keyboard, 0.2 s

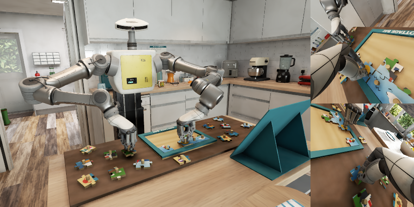R -124 365 716, 0 100 0, 88 0 -48, 0, tips 17 39 134, 17 63 136, 7 47 76, -10 44 67. L 128 363 779, -3 100 0, 99 3 11, 1, tips 16 -38 134, 17 -62 136, 7 -48 73, -11 -45 65. Base. Camera 412, -1 24 97, 100 3 0

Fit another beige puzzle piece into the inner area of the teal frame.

R> r6 w1 middle 0 0 -1
